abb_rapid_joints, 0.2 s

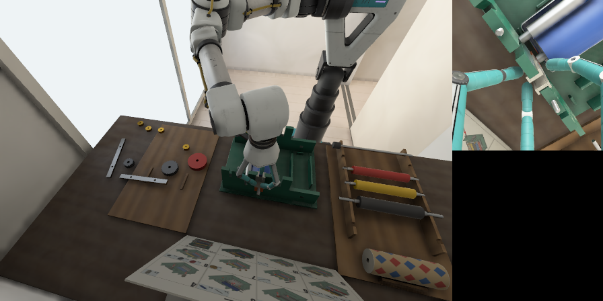R joints 101 45 -107 72 -78 83 90, 619 -259 102, -7 4 -100, -43 90 7, 28, tips 0 -13 200, 29 17 200, -12 6 199. Torso joints 311. Base. Camera 947 -266 644, -61 -17 -77, -22 97 -4
MoveAbsJ [100.8,44.7,-106.6,72.0,-77.8,83.1,89.8], vmax, fine, tool0;
g_MoveTo 27.7;
Set_thumb [0.0,-13.5,199.6];
Set_index [29.2,17.1,199.7];
Set_middle [-12.0,6.2,199.3];
Set_torso [311.0];
Set_base [0.0,0.0,0.0];

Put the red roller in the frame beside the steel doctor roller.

MoveAbsJ [104.0,44.8,-105.5,71.8,-76.8,87.1,89.9], vmax, fine, tool0;
g_MoveTo 27.5;
Set_thumb [0.0,-14.1,199.6];
Set_index [29.9,16.8,199.6];
Set_middle [-12.3,6.2,199.4];
